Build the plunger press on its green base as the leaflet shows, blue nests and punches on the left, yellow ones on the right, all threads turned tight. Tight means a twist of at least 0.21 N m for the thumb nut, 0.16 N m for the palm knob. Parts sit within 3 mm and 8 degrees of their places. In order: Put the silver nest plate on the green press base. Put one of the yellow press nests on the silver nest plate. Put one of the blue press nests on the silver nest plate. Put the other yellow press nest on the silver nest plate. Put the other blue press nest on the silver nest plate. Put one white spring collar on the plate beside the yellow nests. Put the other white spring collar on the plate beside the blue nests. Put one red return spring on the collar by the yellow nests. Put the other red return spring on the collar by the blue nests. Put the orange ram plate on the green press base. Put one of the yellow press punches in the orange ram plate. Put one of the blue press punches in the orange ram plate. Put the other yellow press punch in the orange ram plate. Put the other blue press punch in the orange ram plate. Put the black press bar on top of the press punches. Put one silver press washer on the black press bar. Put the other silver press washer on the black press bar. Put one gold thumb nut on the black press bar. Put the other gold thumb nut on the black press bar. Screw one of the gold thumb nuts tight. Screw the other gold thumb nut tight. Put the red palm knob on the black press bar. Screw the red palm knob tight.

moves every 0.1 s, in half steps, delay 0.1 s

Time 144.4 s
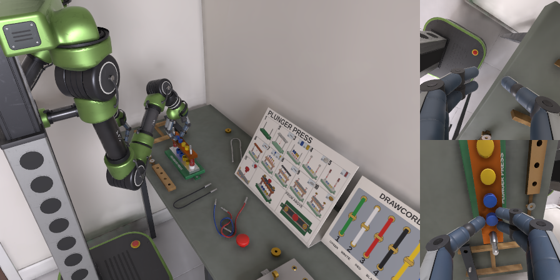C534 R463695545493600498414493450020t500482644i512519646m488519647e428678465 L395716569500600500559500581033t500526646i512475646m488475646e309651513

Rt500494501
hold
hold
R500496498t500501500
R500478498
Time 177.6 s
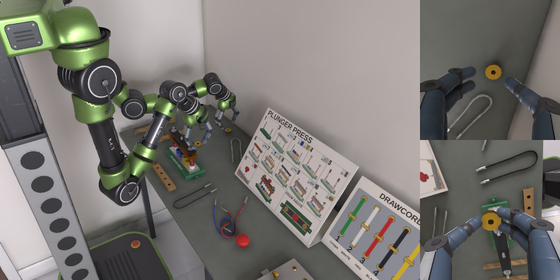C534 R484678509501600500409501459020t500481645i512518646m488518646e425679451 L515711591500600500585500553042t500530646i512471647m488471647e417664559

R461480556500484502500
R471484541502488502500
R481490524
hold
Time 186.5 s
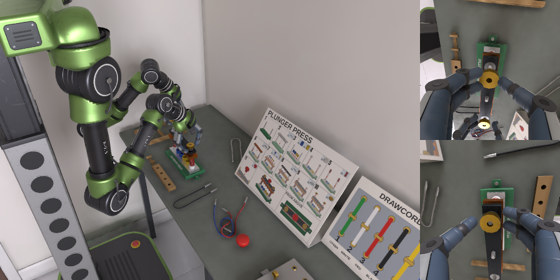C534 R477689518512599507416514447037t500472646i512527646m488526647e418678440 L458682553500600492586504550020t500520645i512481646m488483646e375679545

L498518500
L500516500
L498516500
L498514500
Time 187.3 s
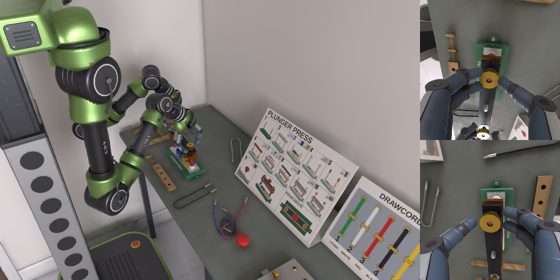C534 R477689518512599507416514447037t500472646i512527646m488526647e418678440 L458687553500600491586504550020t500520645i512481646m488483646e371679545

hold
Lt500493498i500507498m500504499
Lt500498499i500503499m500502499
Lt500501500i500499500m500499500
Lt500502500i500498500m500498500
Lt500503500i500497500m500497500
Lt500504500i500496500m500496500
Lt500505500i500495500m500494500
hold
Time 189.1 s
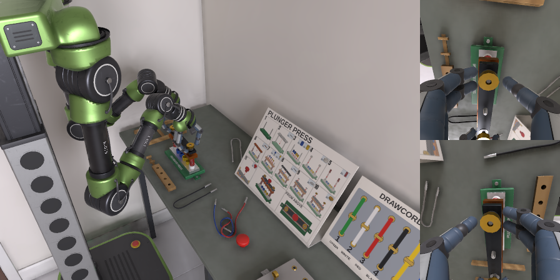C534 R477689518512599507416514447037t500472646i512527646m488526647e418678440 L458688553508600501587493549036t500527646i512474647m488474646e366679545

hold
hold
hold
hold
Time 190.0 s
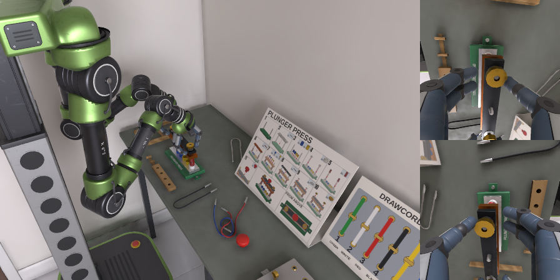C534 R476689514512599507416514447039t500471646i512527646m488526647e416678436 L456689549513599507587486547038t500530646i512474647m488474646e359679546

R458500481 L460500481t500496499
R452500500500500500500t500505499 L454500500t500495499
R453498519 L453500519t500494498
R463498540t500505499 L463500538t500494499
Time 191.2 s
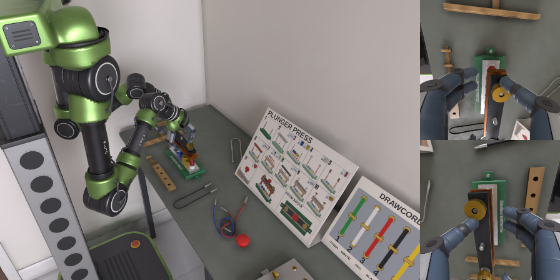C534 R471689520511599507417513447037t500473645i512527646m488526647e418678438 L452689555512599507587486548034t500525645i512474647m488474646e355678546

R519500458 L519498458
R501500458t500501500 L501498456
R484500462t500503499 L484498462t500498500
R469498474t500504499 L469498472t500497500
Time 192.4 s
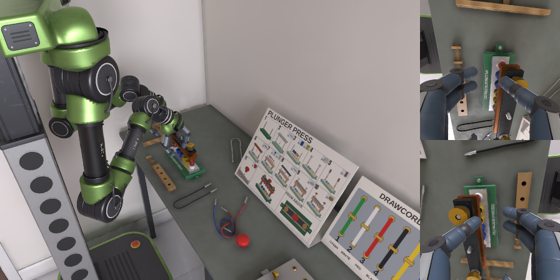C534 R466689516512599507416514447032t500477644i512527646m488526647e417677433 L446689551513599507587485547032t500523645i512474647m488474646e349677547

R541500511t500494501 L541500509t500505501
R541500493 L539498493t500507502
R537500478t500493501 L535498478t500506501
R528500465t500496501 L528498465t500505501
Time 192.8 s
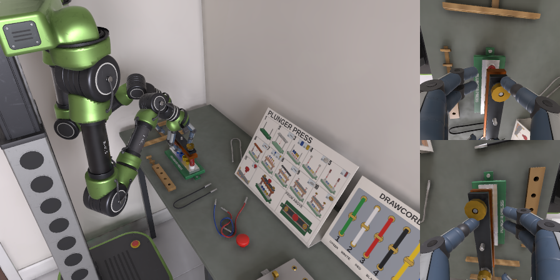C534 R472689520511599507417513446036t500473645i512527646m488526647e418678438 L452689554512599507587486547035t500526645i512474647m488474646e355678546

R517500458 L517498458
R501500456t500501500 L499500456t500499500
R485500460t500503500 L485500460t500498500
R469498472t500503500 L471500470t500497499
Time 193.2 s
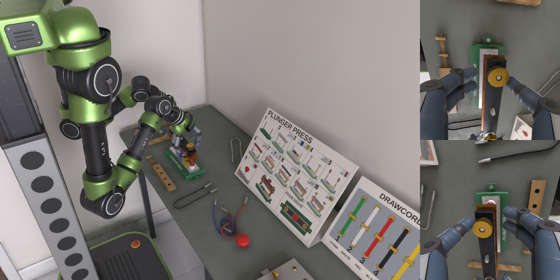C534 R476690514511599507416513447041t500468646i512527646m488526647e415678436 L456689548512599507587486547040t500531646i512474647m488474646e359679546

R459498485t500504499 L459500485t500495499
R456498501t500505499 L456500501t500495499
R455500519t500507499 L455500519t500494499
R461500538 L463500538t500494499
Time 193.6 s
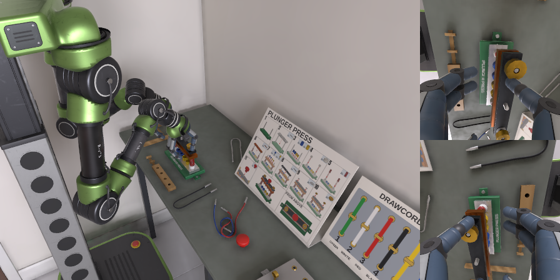C534 R472690509512599507416514448041t500469646i512527646m488526647e413676430 L452689544513599507588485546040t500531646i512474647m488474646e355678548

R474500553t500503499 L474500553t500495499
R498500554t500499500 L495500556t500501500
R519500545t500497500 L519502545
R535500526t500496501 L535502526t500504501
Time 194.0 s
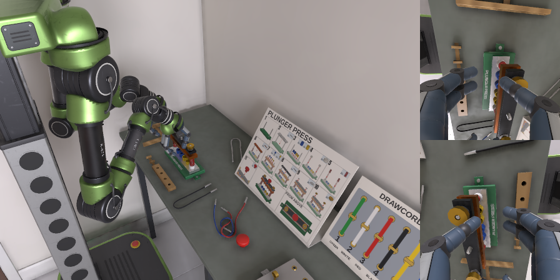C534 R466690516512599507416514447033t500477644i512527646m488526647e417677432 L446689550513599507587485547032t500523644i512474647m488474646e349677547

R541500509t500495501 L541500509
R541500493t500493502 L541500493t500506502
R537500480 L535500480t500506502
R527500477t500496501 L525498477t500505501
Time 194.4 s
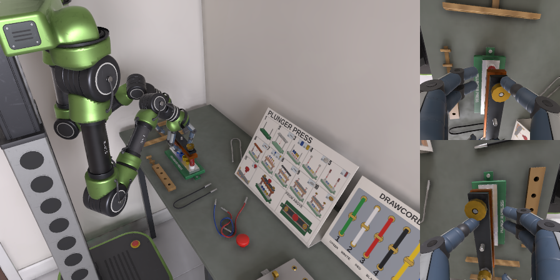C534 R472690520511599507417513446036t500473645i512527646m488526647e418678438 L452690555512599507587486547034t500526645i512474647m488474646e354678546

hold
Rt500501500
Lt500498499
Rt500502499
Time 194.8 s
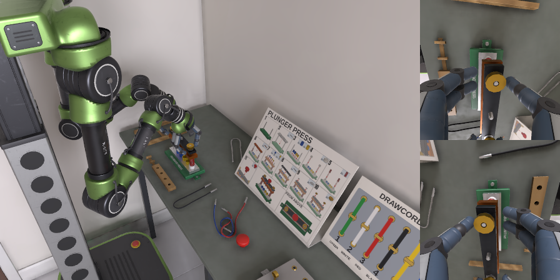C534 R476690517511599507416513447041t500469646i512527646m488526647e417678438 L456690551512599507587486547040t500531646i512474647m488474646e358679546

Rt500503499 Lt500497499
Rt500504499 Lt500496499
R498498496 L498500496
R505498478t500504499 L505500476t500496500
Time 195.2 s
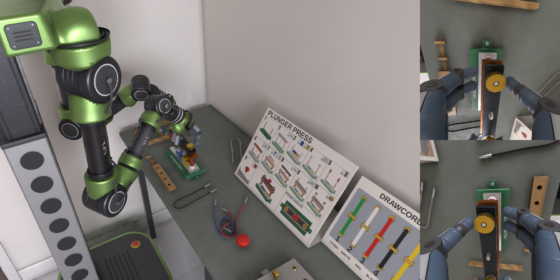C534 R476690517511599507416513447040t500470646i512527646m488526647e417678438 L456690552512599507587486547039t500530646i512474647m488474646e358679546

R507498459 L509500459
R488500448t500504499 L490498448t500495499
R461500453t500504499 L461498453
R444498483t500503500 L438498480t500498500
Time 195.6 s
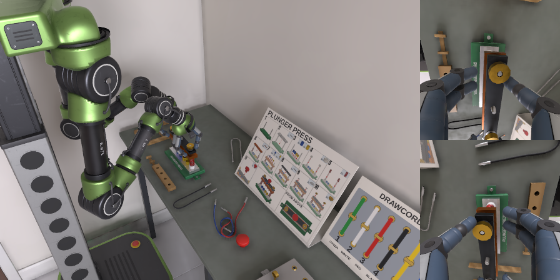C534 R476690512511599507416513447037t500472645i512527646m488526647e414677435 L457690547513599507587486547036t500528646i512474647m488474646e360679547

R442498515 L430500510
R459500539t500499500 L447500540t500502501
R478500550 L471500555t500502500
R500500550t500496501 L501500559
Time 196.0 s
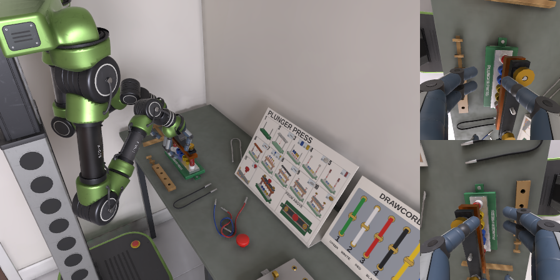C534 R468690510512599507416514447034t500476645i512527646m488526647e414676429 L448690545513599507587485547035t500526645i512474647m488474646e349677549

R519500545t500494502 L524500553
R533502528t500493502 L542500537
R543502513t500491502 L552500520
R543502495t500490502 L555498497
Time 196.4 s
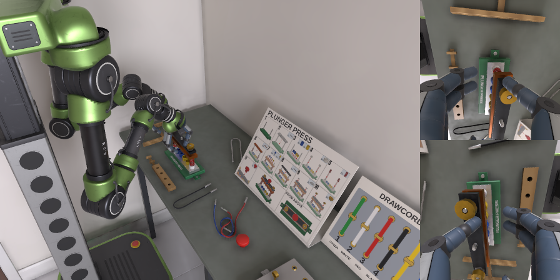C534 R468690519512599507416514447032t500478644i512527646m488526647e418678436 L448690555513599507587486547036t500528645i512474647m488474646e350677546

R541500479t500491502 L551498476
R530500465 L529498457
R517500460t500499500 L506498450
R499498460t500503499 L486498452
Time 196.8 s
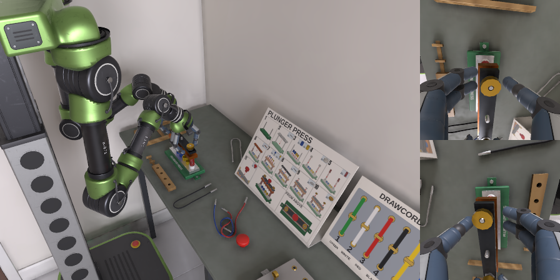C534 R475690517511599507416513447042t500467647i512527646m488526647e417678438 L457690553512599507587486547036t500528645i512474647m488474646e359679546

R484498464t500505499 L475500459
R471498472t500505499 L467500470
R460500483t500506499 L460500481t500496500
R454500498t500507499 L454500498t500494499
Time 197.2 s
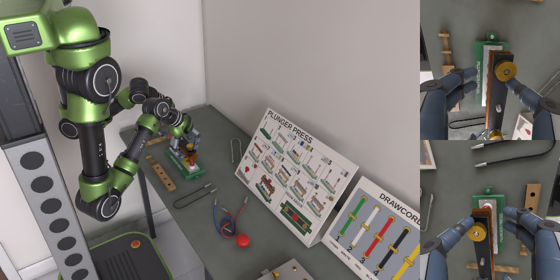C534 R474690511511599507416514447042t500468646i512527646m488526647e413677432 L455690546513599507587485547040t500532646i512474647m488474646e358678547

R453500519t500508498 L452500516t500493499
R461500538t500506499 L461500536
R476500551 L474500553t500496499
R498500552 L498502554t500501500
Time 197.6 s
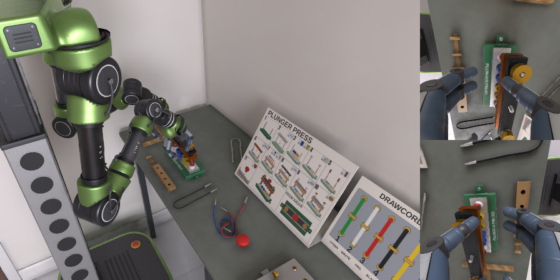C534 R468690511512599507416514448033t500476644i512527646m488526647e415676429 L448690545513599507588485546033t500524645i512474647m488474646e350677548

R519500543t500496501 L519502545t500503501
R535502526t500496501 L533502526t500504501
R541500511t500494501 L541500511t500505501
R541500495t500493501 L541498493t500507501
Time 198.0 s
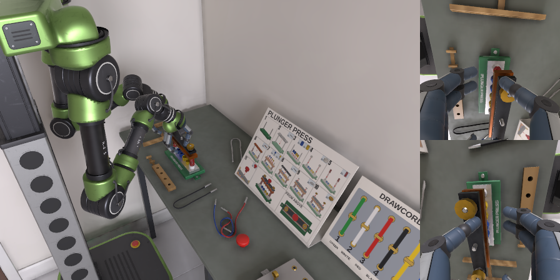C534 R468690519511599507416513447032t500478644i512527646m488526647e418678436 L449690554513599507587486547031t500522644i512474647m488474646e351677546

R539500479t500493501 L537498478t500507501
R530500465t500496501 L529498463t500505501
R517500458 L517500458
R499498456t500501500 L501500456
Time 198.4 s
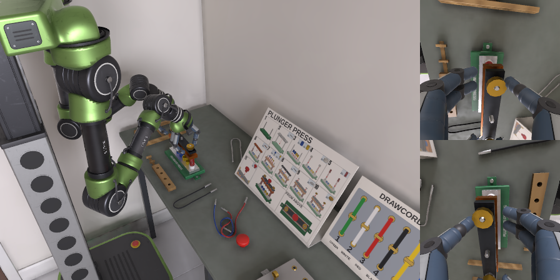C534 R475690518511599507416513447041t500469646i512527646m488526647e417678438 L455690552512599507587486547040t500531646i512474647m488474646e357678546

R485498460t500502499 L484498462t500498500
R471498472t500504499 L469498472t500497500
R459500485t500505499 L459500485
R456500501 L456500501t500495499
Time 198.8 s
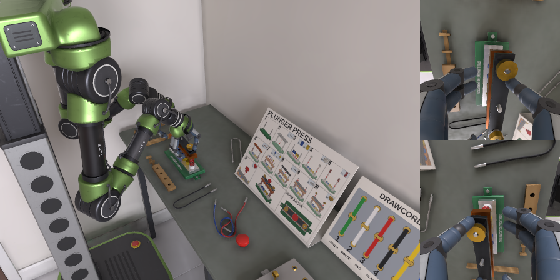C534 R474690511511599507416514447041t500468646i512527646m488526647e413677432 L454690545513599507587485547041t500532646i512474647m488474646e357678547

R453500519t500506499 L455500519t500493499
R461500538t500506499 L463500536t500494499
R474498553t500503500 L472500553t500494499
R498500554 L495500556
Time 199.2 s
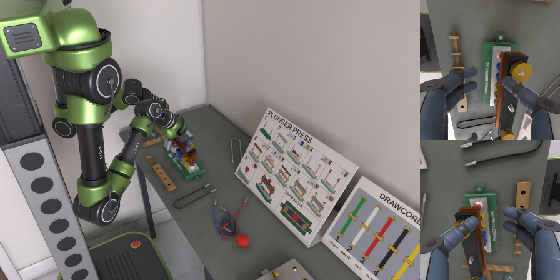C534 R468690511512599507416514448034t500476644i512527646m488526647e414676429 L449690545513599507588486545033t500525645i512474647m488474646e350677548

R519500547t500496501 L517502546t500503500
R535502526t500497501 L535502528t500503500
R541500509t500494501 L541500509t500505501
R541500493t500494501 L541498493t500506501
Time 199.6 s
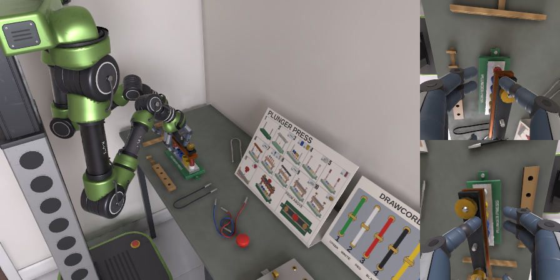C534 R468690519512599507416513447033t500477645i512527646m488526647e418678436 L448690554513599507587486547032t500523644i512474647m488474646e350677547

R537500480t500494501 L537498480
R537500478t500495501 L537498478t500504501
R532500482 L534498482
R523498491t500501500
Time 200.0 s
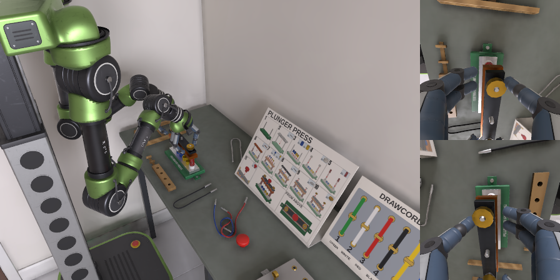C534 R475690518511599507416513447040t500470646i512527646m488526647e417678438 L455690553512599507587486547039t500530646i512474647m488474646e358678546

R510498497t500502499 L510498497t500498500
Rt500503499
hold
Rt500501500
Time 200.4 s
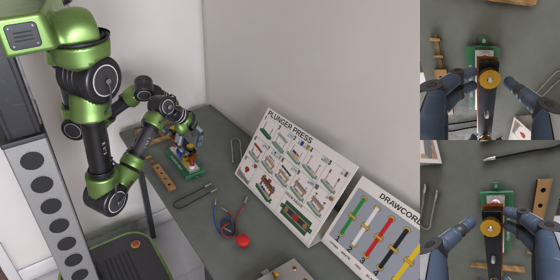C534 R478690517511599507416513447038t500471645i512527646m488526647e417678439 L458690551512599507587486547037t500529646i512474647m488474646e361679546

hold
R499500492 L497500490
R499500478 L499500476
R492498463 L492500463
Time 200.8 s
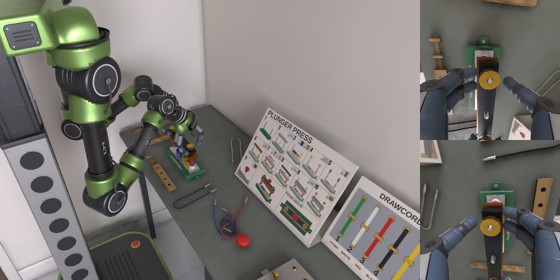C534 R478690517511599507416513447037t500472645i512527646m488526647e417678439 L458690551513599507587486547037t500528646i512474647m488474646e361679546

R479498453 L479498455
R463498457 L463498457
R449498470 L450498468
R443500489 L445500489
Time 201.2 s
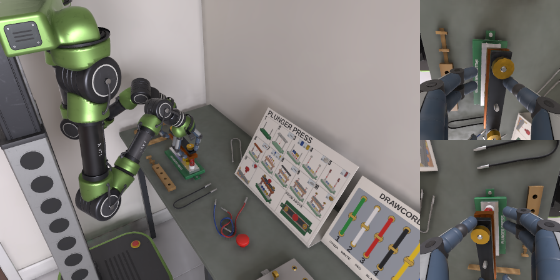C534 R476690510511599507416513447037t500472645i512527646m488526647e413677433 L456690545513599507587485547037t500528646i512474647m488474646e359679547

R444500511 L444500511
R454500533 L454500533
R468498548 L468500548
R492500553 L492500553
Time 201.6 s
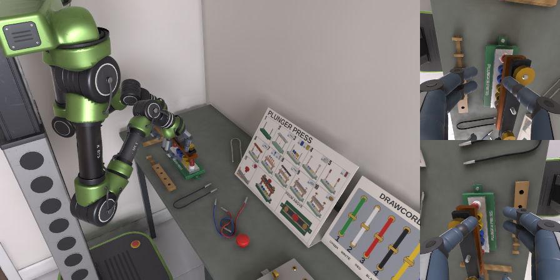C534 R467690511512599507416514447037t500473645i512527646m488526647e414676427 L447690545513599507587485547036t500527646i512474647m488474646e350677549

R519500547 L517500546
R536500533 L536498533
R546498518 L544498517
R546500502 L546500502
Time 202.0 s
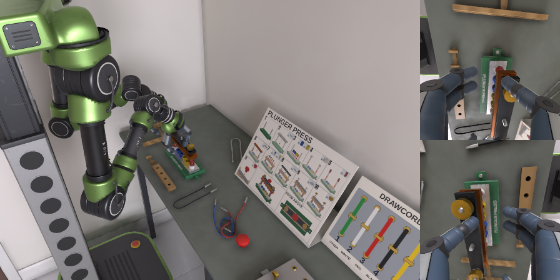C534 R467690519512599507416513447035t500474645i512527646m488526647e418678435 L447690553512599507587486547033t500524645i512474647m488474646e349677547

R542500485t500497501 L544500485t500506501
R539500477t500495501 L541500479t500507501
R537500476t500496501 L539498477
R530500482 L530498482t500502500
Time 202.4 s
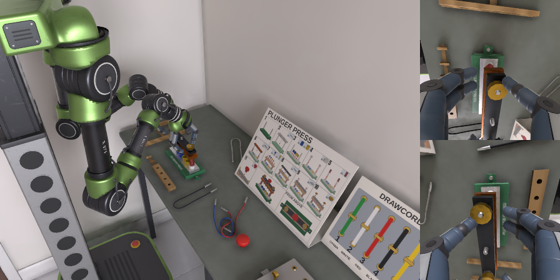C534 R474690519511599507417513446038t500472646i512527646m488526647e418678438 L454690554513599507587486548037t500528646i512474647m488474646e356678546

Rt500501500 Lt500499500
Lt500498500
L498498502
hold
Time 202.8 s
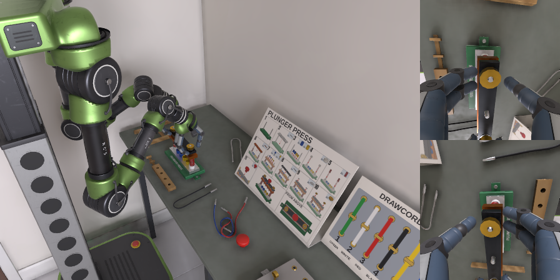C534 R478690517511599507416513447038t500471646i512527646m488526647e417678439 L458690551512599507587486547038t500529646i512474647m488474646e361679546

hold
R500490502499494508500t500501499m500499499 L500490500492470501500t500499500i500501500
R500482504498490514500t500505499i500497500m500496499 L500482504483440504500t500495499i500504499m500502500
R501482506496486520500t500502500i500498500m500499500 L499482506477416505500t500498500i500501500m500501501
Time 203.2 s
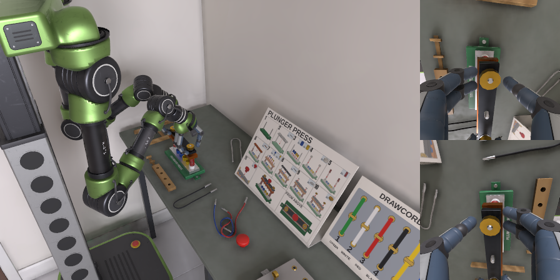C534 R478690517510599507416513446038t500472646i512527646m488526647e417678440 L458690552512599507586486550037t500528646i512474647m488474646e361679546

R499490506495484524500t500505499i500497499m500496499 L497490508477408505500t500499500
R499496506495484524500t500499500i500499500m500501500 L497498506477408507500
R499498506495484522500t500499500 L497500506479412506500
R500498504498488516500i500501501 L498500504485438504500
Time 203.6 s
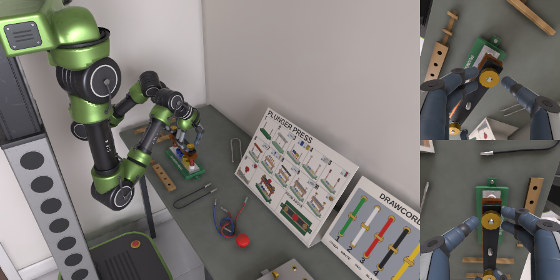C534 R478688518497600505421501439031t500476645i512524646m488523646e422679447 L458688553508600498551498586033t500526646i512475647m488475647e372679545

L498498502492466503500
hold
hold
hold
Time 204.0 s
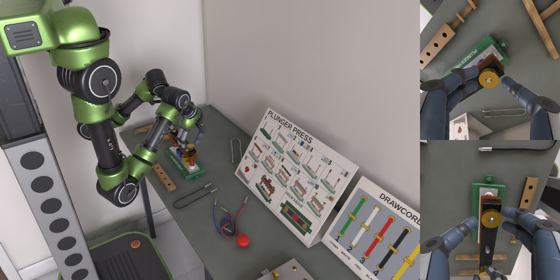C534 R478688519490599504424495435034t500474645i512525647m488525646e424679450 L458688553508599493526505597033t500526646i512475647m488475647e377679545

Rt500503501i500495500m500497501 L498500500t500495500i500505500m500505500
Rt500511501i500489500m500489501 Lt500490500i500511500m500506500
R498500500t500507498i500494498m500495499 Lt500495500i500506500m500506500
Rt500503500i500497500m500497500 Lt500494500i500506500m500506500
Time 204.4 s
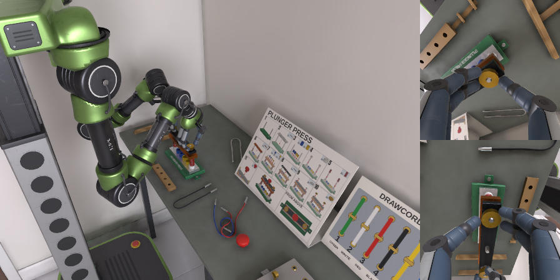C534 R478688519490599504424495435023t500480646i512520647m488520647e424679450 L458688553507599493525505597023t500520646i512481647m488479647e377679545

Rt500506498i500495498m500494498 Lt500498499i500503499m500502499
Rt500518494i500486496m500485496 Lt500487495i500511496m500510496
Rt500527486i500478491m500478491 Lt500477489i500519493m500517493
Rt500530484i500476490m500476490 Lt500472486i500522490m500521491
Rt500528485 Lt500472486i500523490m500522491
